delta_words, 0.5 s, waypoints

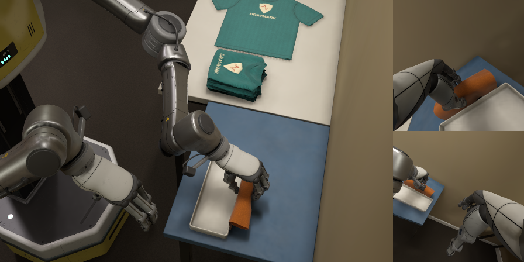R -146 809 419, 0 100 0, 91 0 -40, 104, tips 9 -10 133, 25 112 135, 7 113 135, -11 113 131. L 125 1004 554, 17 98 -5, -94 17 31, 31, tips 14 -23 135, 25 -71 136, 6 -70 136, -12 -70 132. Camera 1876, 0 80 60, 100 0 0

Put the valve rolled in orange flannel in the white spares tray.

R right 0 tipaway 0 L left 50 down 20 away 15 tipaway 0 close 14t502482496i499509497m500504499r500503499
